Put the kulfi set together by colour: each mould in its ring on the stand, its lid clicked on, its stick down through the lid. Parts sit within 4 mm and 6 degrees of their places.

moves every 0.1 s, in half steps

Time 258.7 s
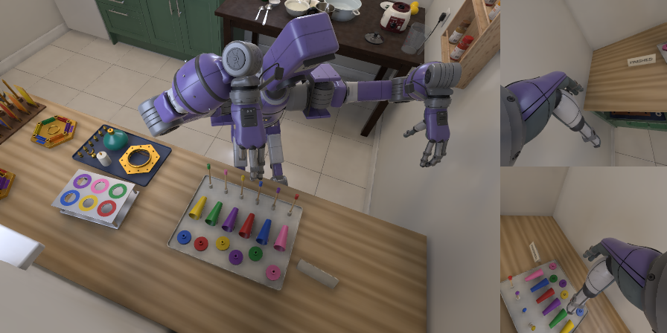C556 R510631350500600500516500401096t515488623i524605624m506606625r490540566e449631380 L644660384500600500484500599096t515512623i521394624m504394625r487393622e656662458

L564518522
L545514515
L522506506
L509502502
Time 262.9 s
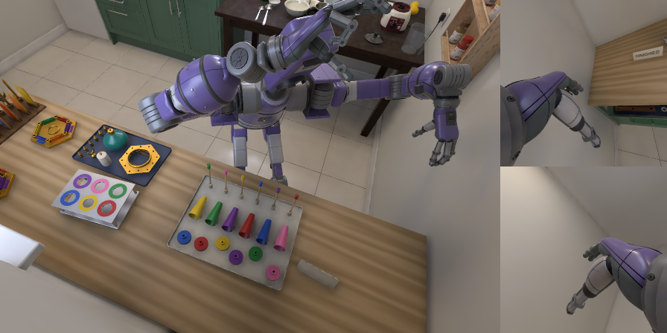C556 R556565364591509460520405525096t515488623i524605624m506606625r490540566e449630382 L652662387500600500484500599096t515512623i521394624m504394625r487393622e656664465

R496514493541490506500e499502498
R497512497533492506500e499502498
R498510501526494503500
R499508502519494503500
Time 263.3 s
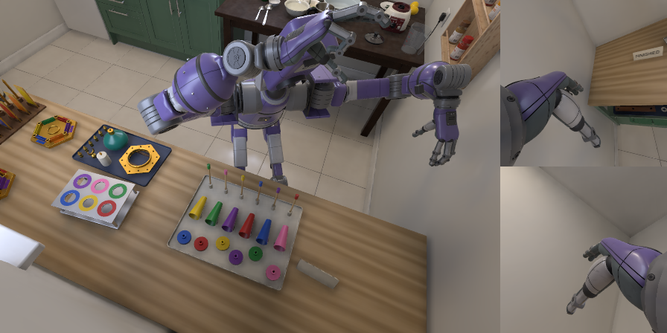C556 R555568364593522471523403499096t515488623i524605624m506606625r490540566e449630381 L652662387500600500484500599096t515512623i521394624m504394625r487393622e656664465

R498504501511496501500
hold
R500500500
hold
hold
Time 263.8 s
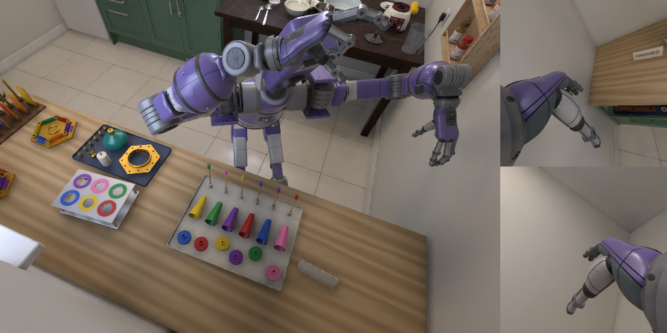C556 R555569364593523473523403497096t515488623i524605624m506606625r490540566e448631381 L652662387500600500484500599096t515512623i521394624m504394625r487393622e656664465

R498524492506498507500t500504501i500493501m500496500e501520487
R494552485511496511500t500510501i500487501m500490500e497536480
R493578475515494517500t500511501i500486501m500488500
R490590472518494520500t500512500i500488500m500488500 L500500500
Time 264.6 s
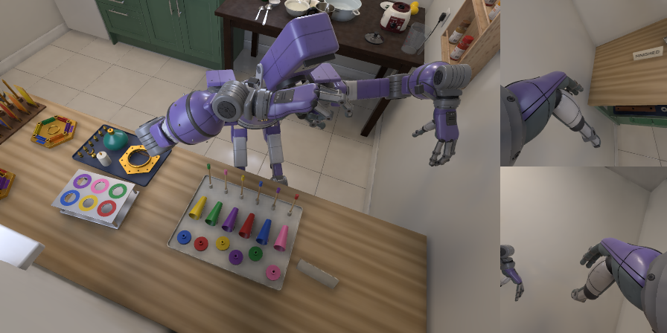C556 R551604354585551490548415478057t515510624i524582626m506582625r490540566e444647376 L652662387500600500484500599096t515512623i521394624m504394625r487393622e656664465

R492604469521490523500t499500500i500499500m501500500e488544495
R491600467521492523500t500514499i500492499m500495499r500500499
R491604467521492523500t500501500i500499500m500498500r501500500
R492604469521492523500t501510499i500495499m500494499r500500499
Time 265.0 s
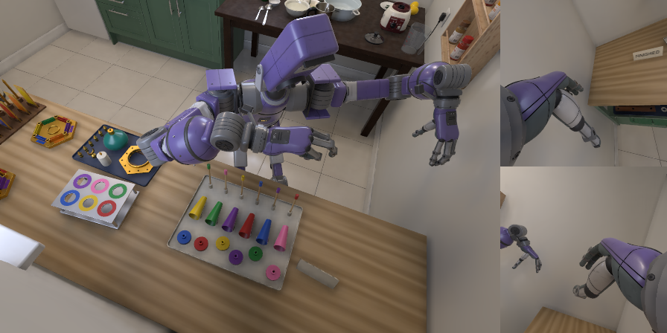C556 R549627348575566504563429470046t515517624i524577625m506579625r490540566e442657374 L652662387500600500484500599096t515512623i521394624m504394625r487393622e656664464

R491604467521492523500t500496500i500503500m500501500r500500501e502536493
R491602467519492524500e503528495
R494606469519492524500e507526494
R493608467521492523500
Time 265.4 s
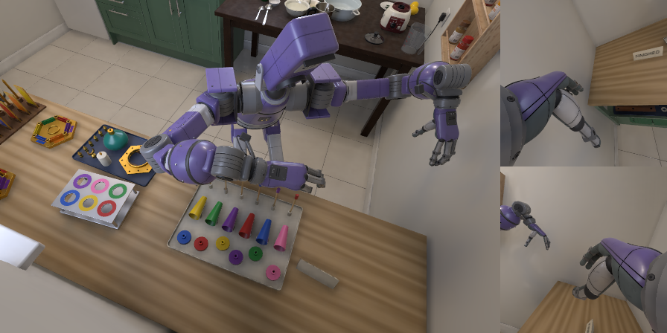C556 R547647343564575517575444465050t515515624i524579625m506579625r490540567e443664373 L652662387500600500484500599096t515512623i521394624m504394625r487393622e656664465

R491606467521492523500
R491608467521492523500
R493606467521492523500e524522487
R493608467521492523500
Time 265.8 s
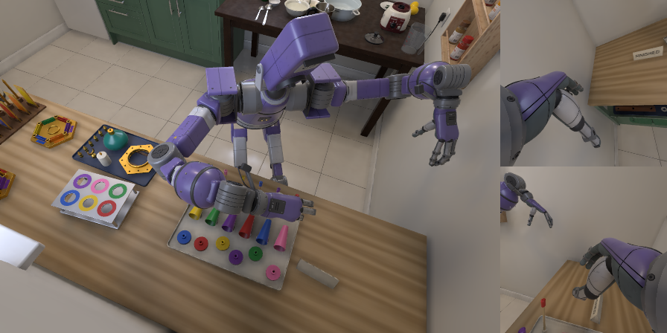C556 R545673336548581535586465463050t515514624i524579625m506580625r490540567e447671371 L652662387500600500484500599096t515512623i521394624m504394625r487393622e656664465

R493606467519494524500
R493608467519494524500
R492604471518492522500
R493610473520492521500e549520483
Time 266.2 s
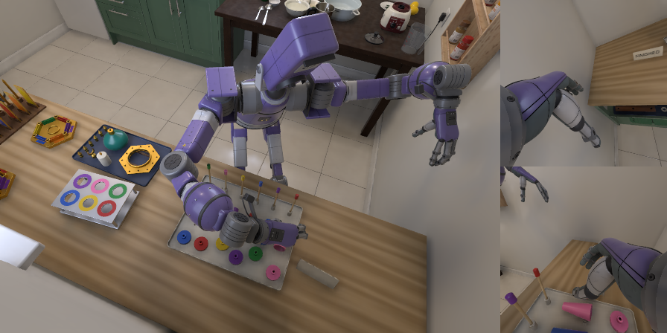C556 R542696330532581549592486464050t515514624i524579625m506580625r490540567e456677367 L652662387500600500484500599096t515512623i521394624m504394625r487393622e656664465

R496604476518494520500
R497596482513496517500
R500576492508496512500
R499554496504498507500
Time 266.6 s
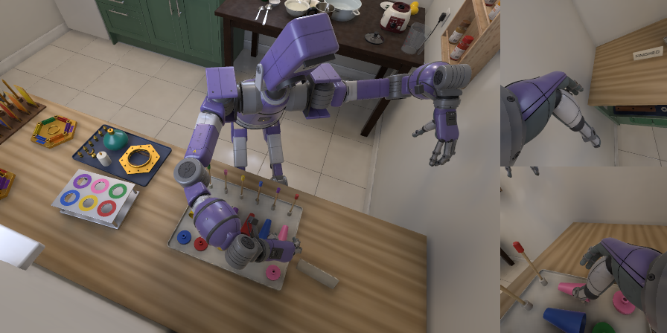C556 R541714327521579557594499467050t515514624i524579625m506580625r490540567e465682365 L652662387500600500484500599096t515512623i521394624m504394625r487393622e656664465

R499528498
R500510500501500502500
hold
hold
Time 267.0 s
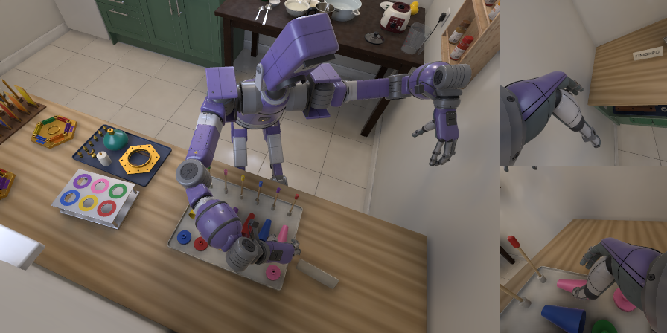C556 R541718327520579558594501467050t515514624i524579625m506580625r490540567e467683365 L652662387500600500484500599096t515512623i521394624m504394625r487393622e656664465

R498516499t500501500i500499500m500499500
R497534497t500507500i500497500m500498500r500500499
R498548499499500498500t500501500i500499500
R498550499t500508500i500497500m500497500
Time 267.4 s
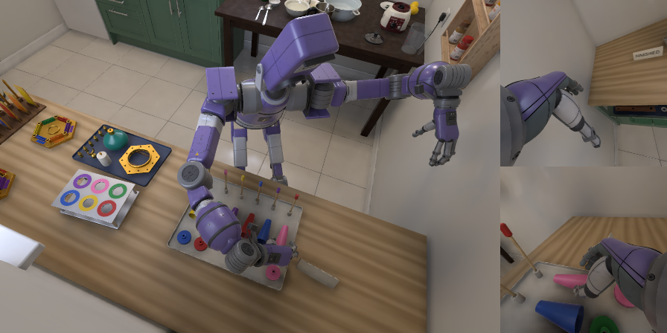C556 R541725326520579558594500467045t515518624i524578625m506578625r490540566e467686365 L652662387500600500484500599096t515512623i521394624m504394625r487393622e656664465

R498546501t500498500i500501500m500500501e506516500
R500532500
R500516500i500501500m500501500
R500506500
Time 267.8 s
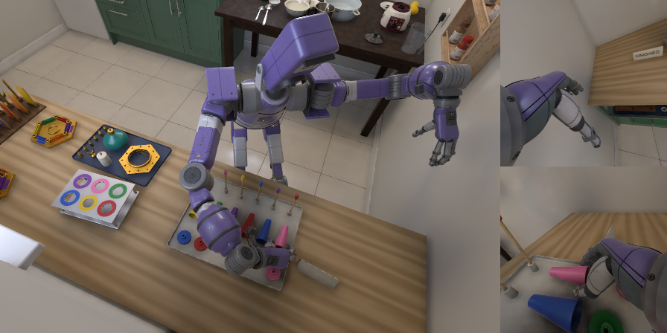C556 R541731326521579558594500467047t515516624i524578625m506578625r490540566e468689366 L652662387500600500484500599096t515512623i521394624m504394625r487393622e656664465

hold
hold
Rt500503500i500498500m500498500
Rt500505500i500495500m500495500
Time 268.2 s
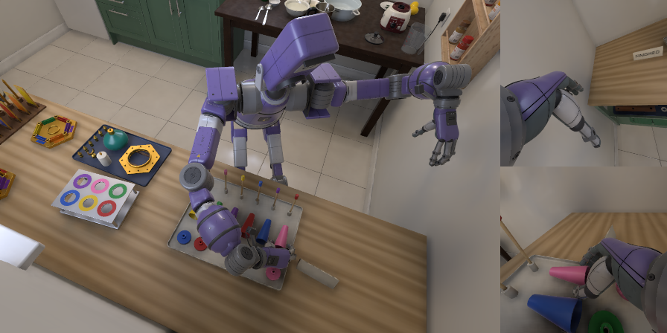C556 R541731326521579558594500467046t515516624i524578625m506578625r490540566e468689366 L652662387500600500484500599096t515512623i521394624m504394625r487393622e656664465

hold
Rt500504500i500496500m500495500
Rt500504500i500496500m500501500
R500500500i500496500m500501500
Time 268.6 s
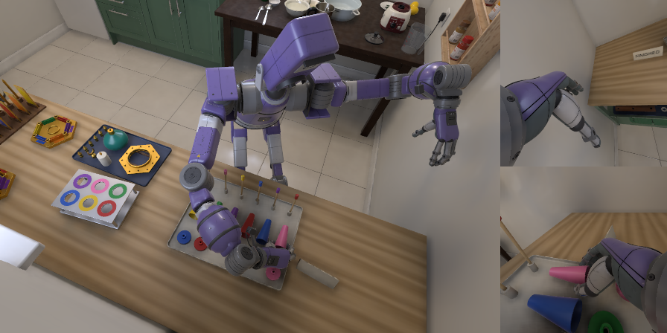C556 R541731326521579558594500467037t515521624i524573625m506574625r490540566e468689366 L652662387500600500484500599096t515512623i521394624m504394625r487393622e656664465

Rt500499500i500501500m500499500
Rt501504499i500499499m500496499
Rt501509498i499496499m500494498r500500497
Rt501512498i499494499m500493498
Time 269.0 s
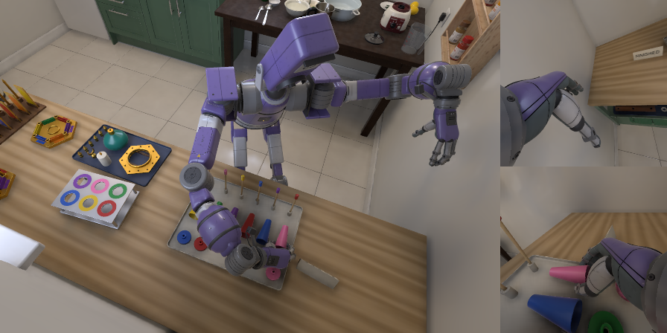C556 R541731326521579558594500467035t515523624i524573625m506573625r490540564e468689366 L652662387500600500484500599096t515512623i521394624m504394625r487393622e656664465

Rr500500497
Ri499493499m500493499r500500497
hold
Rr500500497
Rr500501497
hold
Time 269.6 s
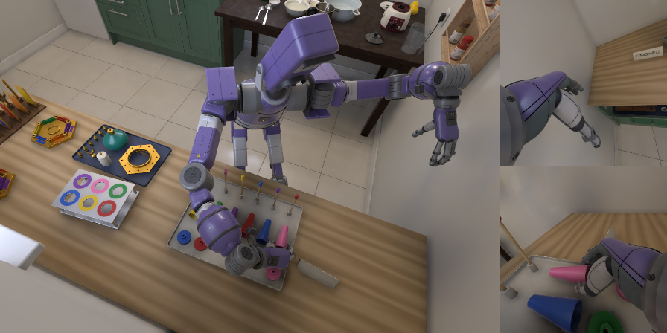C556 R541731326521579558594500467034t515524624i523572625m506573625r490540559e468689366 L652662387500600500484500599096t515512623i521394624m504394625r487393622e656664465

hold
R500474500499502502500i500494499r500501498
R498444501499504504500
R498414501498506507500
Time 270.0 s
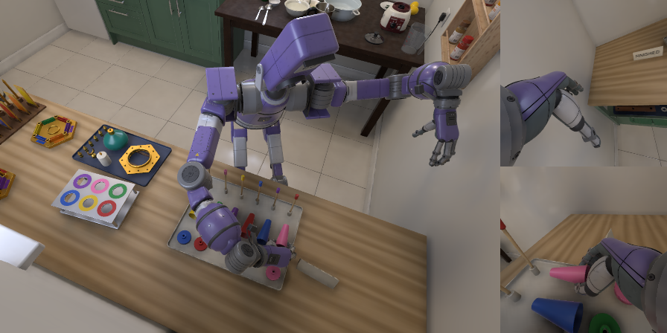C556 R541725326520580557594501466033t515523624i524572625m506572625r490542557e466686366 L652662387500600500484500599096t515512623i521394624m504394625r487393622e656664465

R497400503498508509500t500511498m500495499r500501499e474442497
R483392507495512514500e463432500
R462398512495516518500e447430510
R435416520494520522500
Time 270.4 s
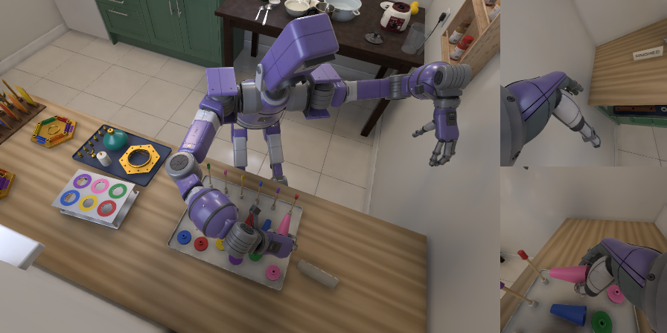C556 R538706327517583554591507459033t515523624i524572625m507572625r490543556e458673366 L652662387500600500484500599096t515512623i521394624m504394625r487393622e656664465

R416440527494524524500
R401466531493526527500
R397484532493524527500
R393490533493524527500
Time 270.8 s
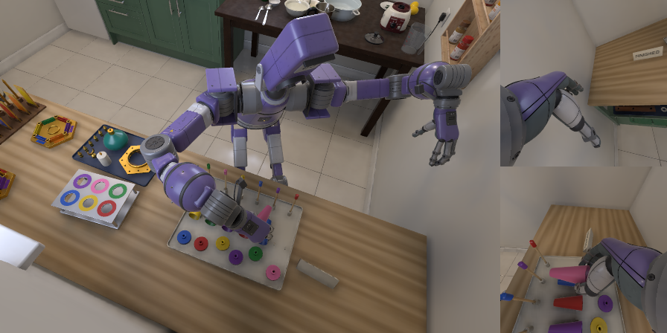C556 R519695333511588546579520443033t515523624i524572625m507572625r490543556e440665375 L652662387500600500484500599096t515512623i521394624m504394625r487393622e656664465

R395492532493526527500e430476556
R393494533493526529500e434478561
R395492532493524527500
R394492531493524527500
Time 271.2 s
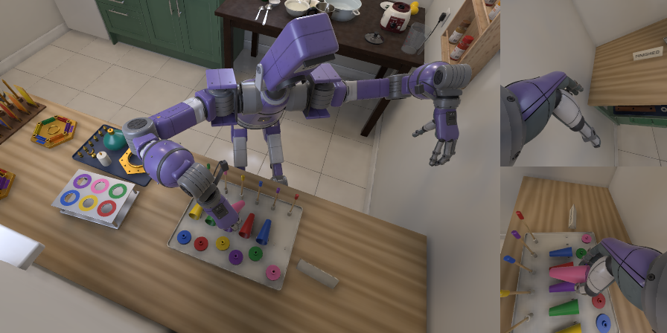C556 R492694340500592539559532425033t515523624i524572625m507572625r490543556e425661388 L652662387500600500484500599096t515512623i521394624m504394625r487393622e656664465

R394494531493524527500
R392492531493526529500
R393492533493526529500
R394494531493524529500
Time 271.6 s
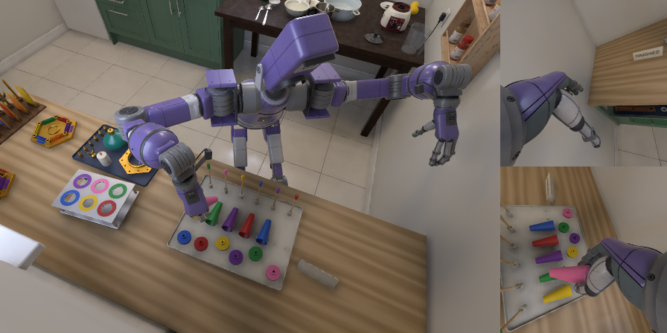C556 R469692347488593534536536414033t515523624i524572625m507572625r490543556e415661401 L652662387500600500484500599096t515512623i521394624m504394625r487393622e656664465

R392494531493524529500t502510498
R392494531493524529500
R393494533491526529500
R397494532493524527500
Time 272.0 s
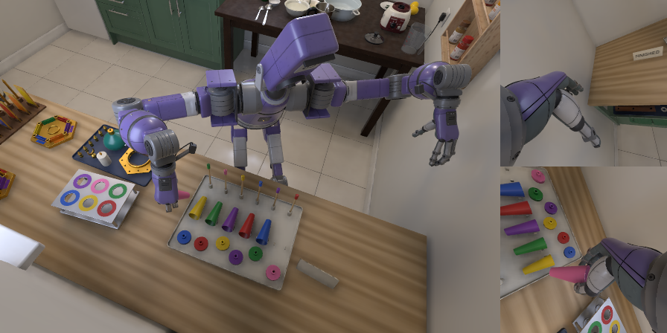C556 R446691354475591532512536407034t516523624i524572625m507572625r490543556e409664414 L652662387500600500484500599096t515512623i521394624m504394625r487393622e656664465

R394494531493526527500
R392494531493526529500
R394494531493524529500
R392496531493524529500e489516551
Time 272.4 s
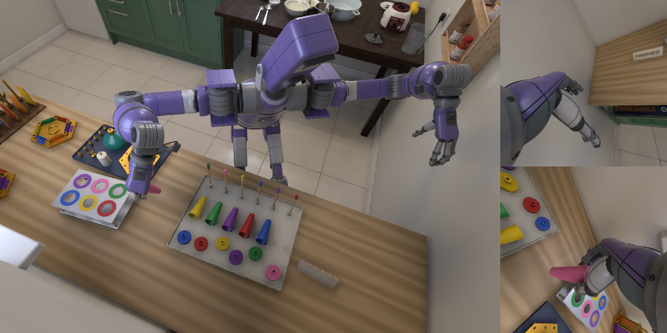C556 R422690360464587533487530406034t516523624i524572625m507572625r490543556e406667426 L652662387500600500484500599096t515512623i521394624m504394625r487393622e656664465

R394496529493526529500e492518548
R394496529491526529500e494518545
R392494529491524529500e494514547
R392494531491524527500e495512545
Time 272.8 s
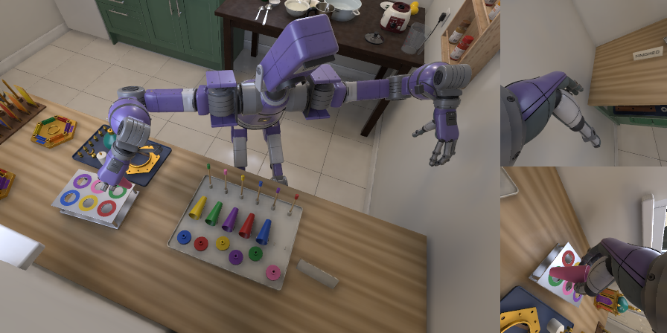C556 R402689366454582535467521408034t516523624i524572625m507572625r490543556e405671436 L652662387500600500484500599096t515512623i521394624m504394625r487393622e656664464

R396496530493526527500e498508540
R405504525493524529500t500511497e498506532
R424510518493522527500e500504523
R455514510493518521500e499502513
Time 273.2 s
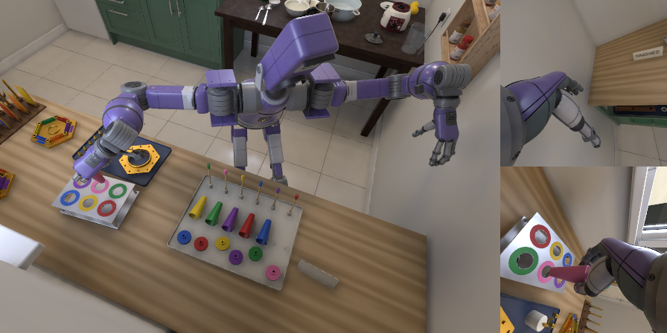C556 R379689373445573541446506416033t516523624i524572625m507572625r490543556e405672444 L652662387500600500484500599096t515512623i521394624m504394625r487393622e656664465

R480516503496512516500e499500504
R496512499498506509500
hold
hold
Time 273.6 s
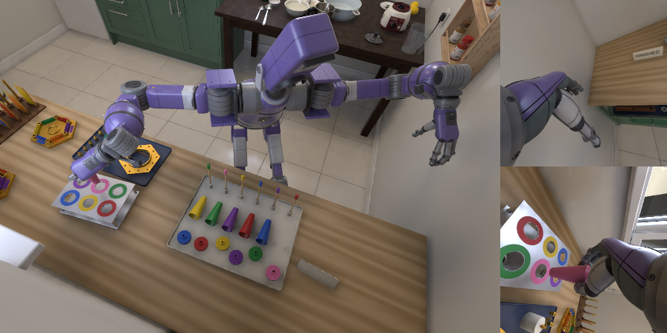C556 R376691373443570543440500420033t515523624i524572625m507572625r490543556e405672444 L652662387500600500484500599096t515512623i521394624m504394625r487393622e656664465

hold
R499524502
R495550503
R495568503
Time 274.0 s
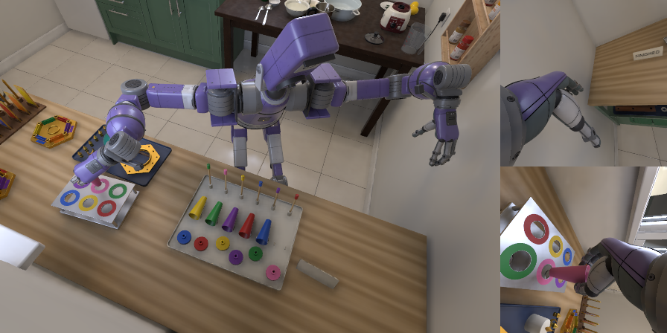C556 R375698374442570543440500420033t515524624i524572625m507572625r490543556e405672446 L652662387500600500484500599096t515512623i521394624m504394625r487393622e656664465

R499576502
R501566502e500504506
R500552500e499506502
R500538500e500506500
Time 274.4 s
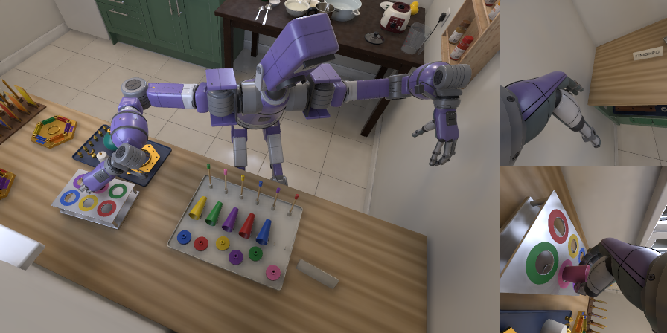C556 R375710374442570543440500420033t515524624i524572625m507572625r490543556e405673447 L652662387500600500484500599096t515512623i521394624m504394625r487393622e656664465

R500528500
R500516500
hold
hold
Rt500510498m499495498
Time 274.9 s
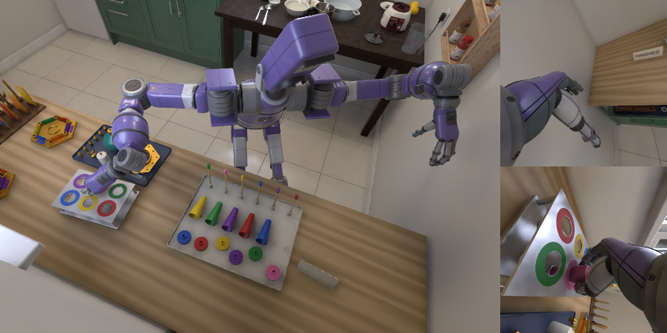C556 R375714374443570543440500420033t515523624i524572625m507572625r490543556e405673447 L652662387500600500484500599096t515512623i521394624m504394625r487393622e656664465

Rt500508499i500496500m499496499
Rt500503500i500499500m500499500
Rt500499500i500501500m501501500
Rt500499500i500501500m501501500
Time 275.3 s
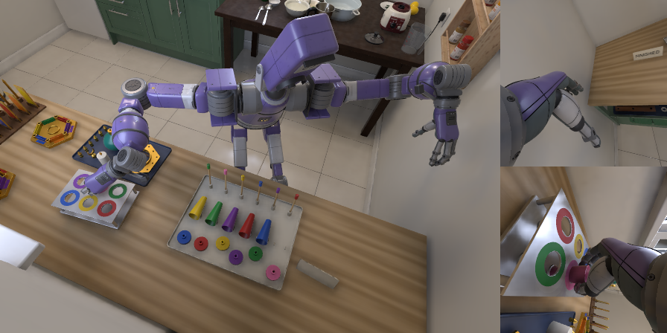C556 R375714374443570543440500420035t515522624i524572625m506573626r490543556e405673447 L652662387500600500484500599096t515512623i521394624m504394625r487393622e656664465

Rt500498500i500502500m500502500
Rt500498500i500503500m500503500
Rt500494500i500506500m500506500r500499502
Rt500494500r500499505
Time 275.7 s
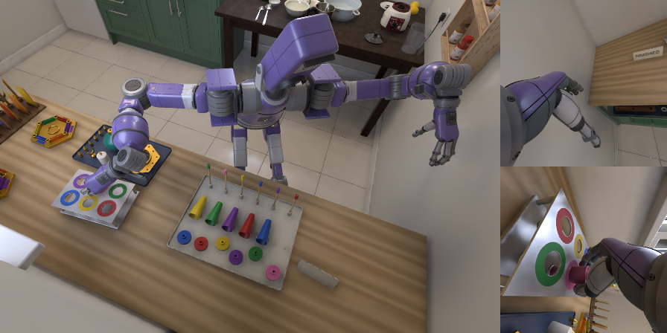C556 R375714374443570543440500420042t515520624i524576625m507576626r490543556e405673447 L652662387500600500484500599096t515512623i521394624m504394625r487393622e656664465

Rt500495500r500497506
Rt500497500r500498506
Rr500499505
hold
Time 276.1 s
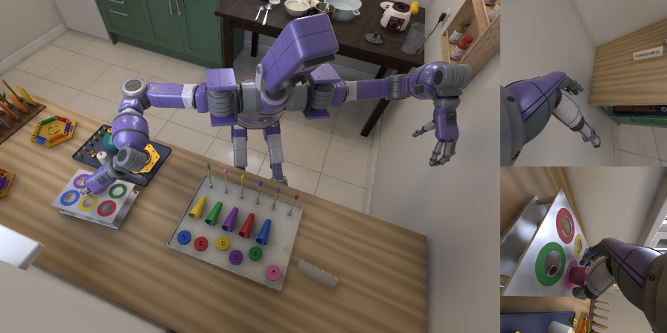C556 R375714374443570543440500420050t515515624i524579625m507580626r490540563e405673447 L652662387500600500484500599096t515512623i521394624m504394625r487393622e656664465

Rr500500502
Rr500500501
R502496499r500500501
R507474496501496496500
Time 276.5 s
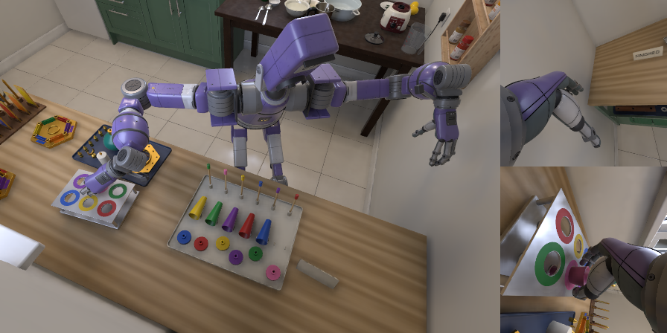C556 R375713374443570543440500420050t515514624i524579625m507580626r490540566e405673447 L652662387500600500484500599096t515512623i521394624m504394625r487393622e656664465

R516452490503490489500
R535438484505484482500
R554438477506478478500
R572458474508476475500
